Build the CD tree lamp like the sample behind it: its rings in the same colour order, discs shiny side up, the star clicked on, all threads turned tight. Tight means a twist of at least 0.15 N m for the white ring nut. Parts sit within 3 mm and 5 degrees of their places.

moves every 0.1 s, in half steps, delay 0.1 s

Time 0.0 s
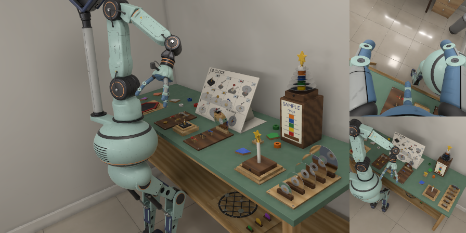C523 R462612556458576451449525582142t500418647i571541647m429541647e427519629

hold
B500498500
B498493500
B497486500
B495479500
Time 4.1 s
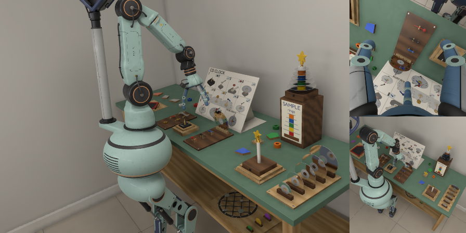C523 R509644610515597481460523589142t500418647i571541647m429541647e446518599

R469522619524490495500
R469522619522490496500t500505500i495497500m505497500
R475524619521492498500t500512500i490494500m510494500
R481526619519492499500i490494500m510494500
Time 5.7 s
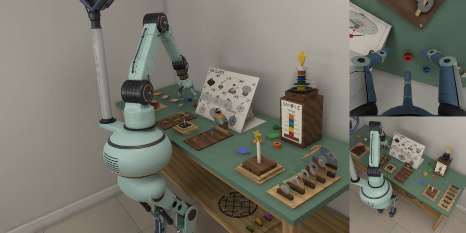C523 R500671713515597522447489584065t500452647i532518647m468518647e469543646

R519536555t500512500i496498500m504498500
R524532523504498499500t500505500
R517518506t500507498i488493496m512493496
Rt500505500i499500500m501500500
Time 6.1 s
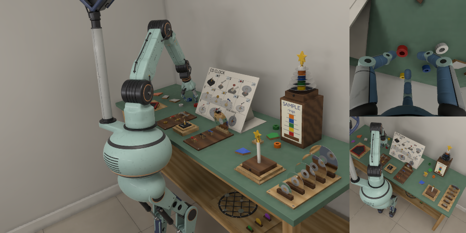C523 R504678723514596525445486583046t500464646i525515646m475515646e473553655

R502500499t500508498i492495497m508495497
Rt500502501i505503502m495503502
R502502499
R507512497
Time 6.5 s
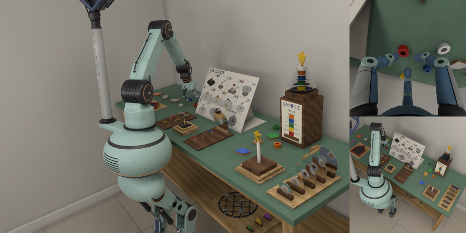C523 R504678723514596526445486583041t500470646i524514646m476514646e473553655

R512524493501500502500
R513532495
R513534499
R510532503
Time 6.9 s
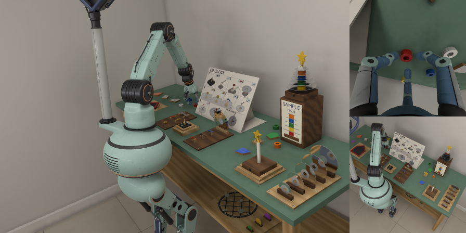C523 R507685722513596526445485582045t500469647i526515647m474515647e476557657

R506526504
R501514504
Ri501500500
Rt500505500i495497500m505497500
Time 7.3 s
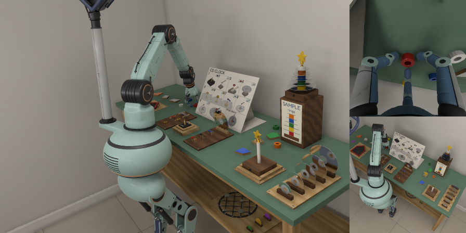C523 R508688723513596526445485582045t500469646i526515647m474515647e477559658

hold
Rm505497500
Rt500504500i496497500m505497499
Rt500504500i496497500m505497499
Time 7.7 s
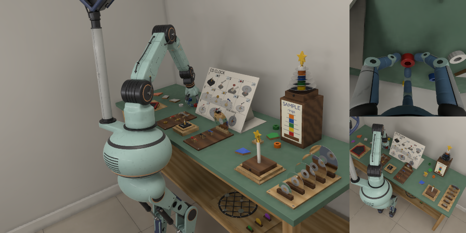C523 R508688723513596526445485583034t500474646i521513647m478513647e477560658

Rt500504500i496497500m505497500
Rt500504500i496497500
Rt500502499i497498498m503498498
Rt500506498i492495496m508495496
Rt500509496i487492493m513492493
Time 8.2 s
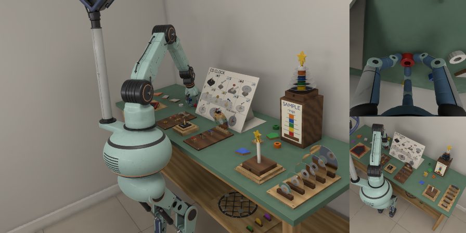C523 R508688723513596526445485583028t500477647i518511647m482511647e477560658

Rt500510496m513492493
hold
Rm512493494
hold
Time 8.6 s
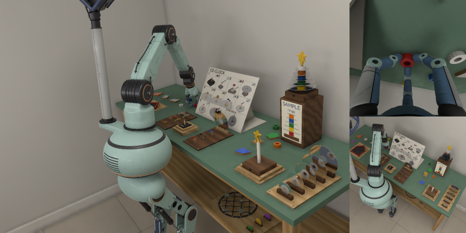C523 R508688723513596526445485583025t500478646i517510646m483510646e477560658

hold
R494482496
R487460488
R480444469502506499500t500506497i492495496m507495496
R477442447500512500500
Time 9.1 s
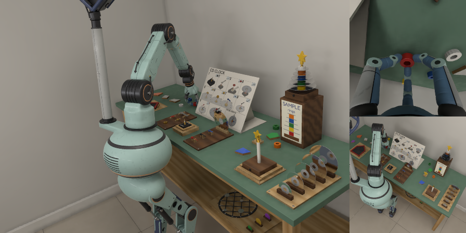C523 R506684722513596526445485582025t500478646i517510646m483510646e475556656

R484440420498518501500t500507497i492494496m508495496
R492444402498522501500t500509497i490494495m510495496
R498446394499524503500t500510496i489493494m511494495
R498446389499526503500
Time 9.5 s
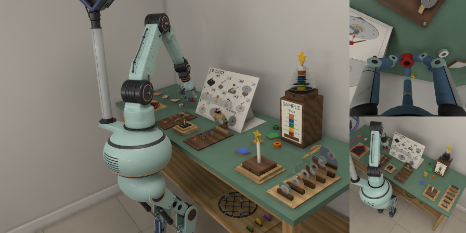C523 R503670703517596524458485589026t500477646i517510646m483510646e469538640

R502448390498526501500i488492494m511493494
R508454388498526501500
R515458383496526501500
R519464383496526501500
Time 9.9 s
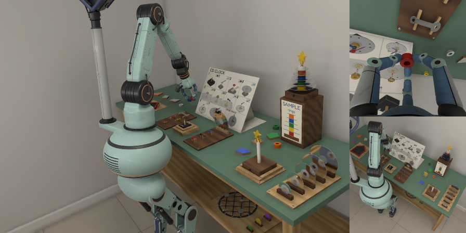C523 R504659679520596521476484596025t500478646i517510646m483510645e463527622

R527470382498526501500
R532476383498526501500
R538480382496526501500
R543486385496524501500
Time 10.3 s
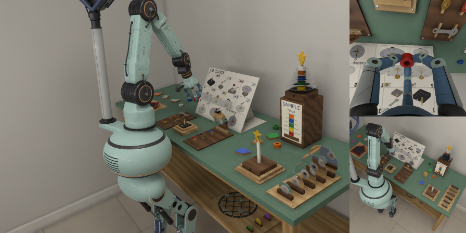C523 R510653653523596516495485599025t500478646i517510646m483510645e458522609

R545488384498524501500
R545490384498526501500
R546488381496526501500
R546490379496526501500
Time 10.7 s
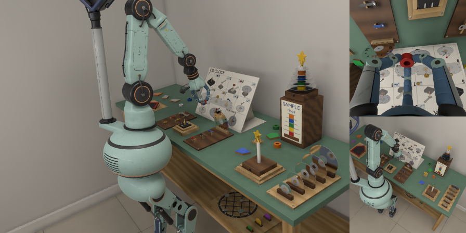C523 R518651632524596512511485598025t500478646i517510646m483509645e456520604

R545490382497526499500
R546490381497526499500
R545490382496524501500
R545490382496524501500t500510496i489492494m510493495
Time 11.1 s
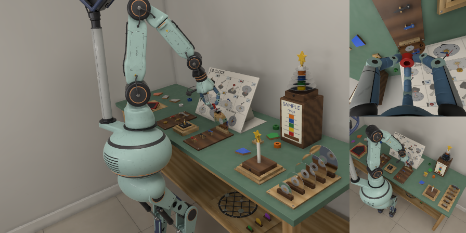C523 R527648607525597507529486595025t500478646i517510646m483509645e457520601

R546490379496526501500
R545490382498526501500
R545490382498524501500
R545490382496526500500
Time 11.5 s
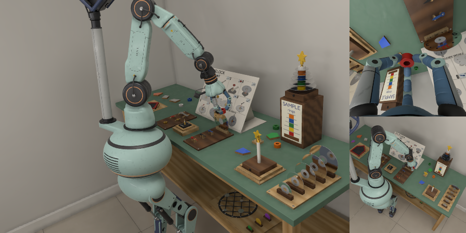C523 R538646579525597501548487587025t500477646i517510646m483509645e467522595

R545490382496526500500
R545490382498524501500
R545490382498524501500
R545490382498526501500
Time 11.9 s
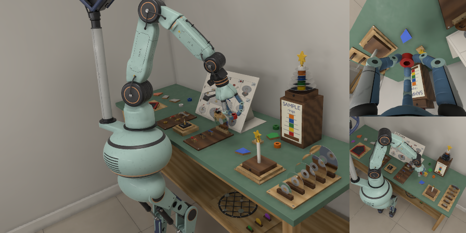C523 R546644557524597496561488578025t500477646i517510646m483509645e474525588

R543490385498526501500
R542490387496524500500
R541492394496524500500
R535494407498520501500
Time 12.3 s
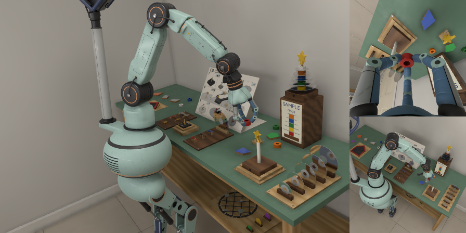C523 R556641529522597490576489564025t500477646i517510646m483509645e486532575

R523508438498514501500
R513520467497508499500
R506516487i491493496m507494497
Rt500508497i494494497m505495498
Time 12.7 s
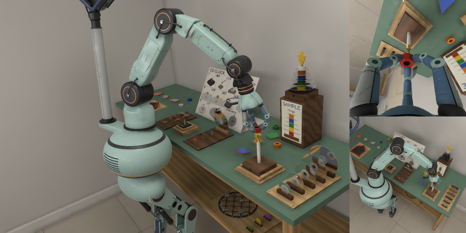C523 R561643517520597488582490557025t500477646i517510646m483509645e490536569

hold
Rm506495497
R501504502
R502518506
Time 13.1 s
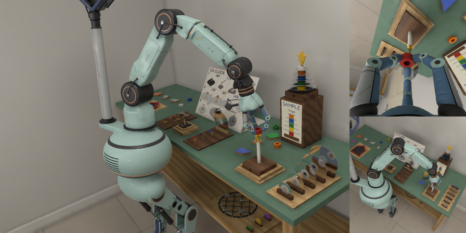C523 R561644517521597488582490557026t500477646i518510646m482509646e490536569

R502532512501500502500
R502542510
R501550504
R500560500
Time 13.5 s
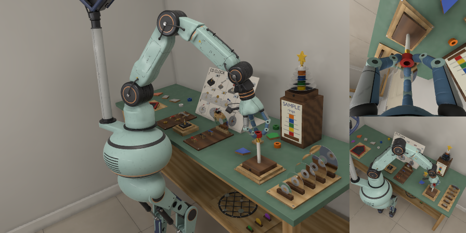C523 R561651519520597488582491557026t500477646i518510646m482509646e494539568

R500568500
R500574500
R500572500
R501560502
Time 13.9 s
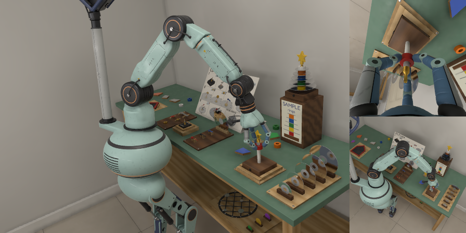C523 R561666518520597488582491557026t500477646i518510646m482509646e500546564

R501542502t500506497i495495497m504497498
R500522500t500502499i498499499m502499499
R500506500t500499500i501501500m499501500
Rt500497500i503502500m497502500
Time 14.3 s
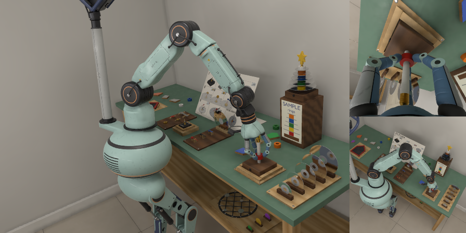C523 R561674518520597488582491557027t500477646i518510646m482510646e503549563

Rt500495500i504502500m496502500
hold
Rt500499500i504502500m496502500
Rt500500501i503502500
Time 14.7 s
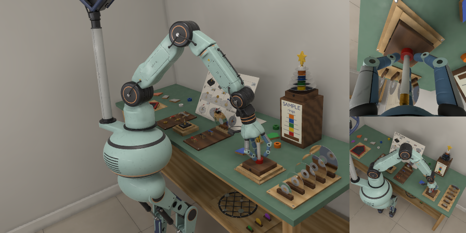C523 R561674519520597488582491557036t500472646i522512646m478512646e503549563

Rm498502500
hold
Rm499501501
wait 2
R500480500
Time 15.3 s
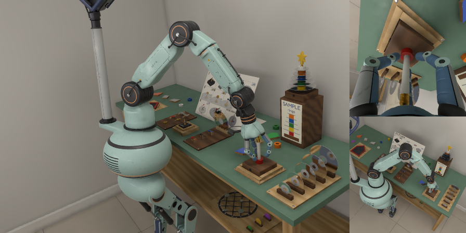C523 R561674519520597488582491557040t500472647i524514646m475514647e503549563

R500454500
R499428498
R499414498
R507406497498500501500
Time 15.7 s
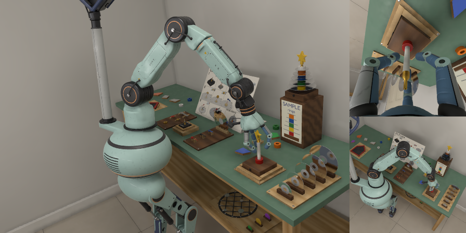C523 R561660518520597488582490557040t500472647i524514646m475514647e497542566

R522410496t500506500i496498501m505497500
R558444488494502500500
R597484480489504500500i496498500
R615510475487506499500t500503499i497498499m504498499
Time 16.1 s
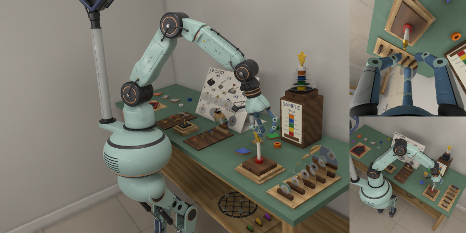C523 R570647516520597484582492556032t500477647i522512647m479512647e495540568

R617514474486506497500t500501500m501499500
R617514476486506497500
R615516477486506497500i499500500
R605516479486504497500
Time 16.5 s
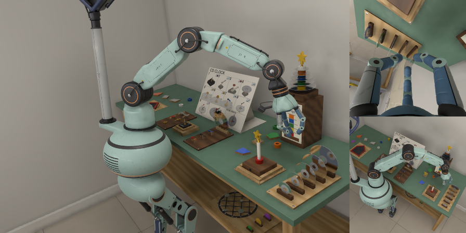C523 R596649511519595474585498553028t500478647i520511646m481511647e510556565

R591516480488504496500
R562522483492502497500
R537530484
R515520490
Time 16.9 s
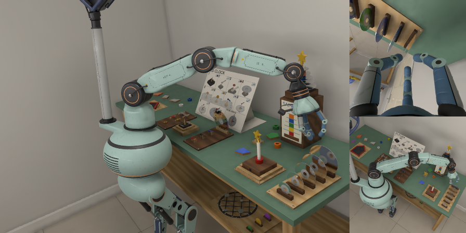C523 R613654506519592467586500551028t500478647i519511646m481511647e522581560

hold
hold
hold
R503518492497500499500
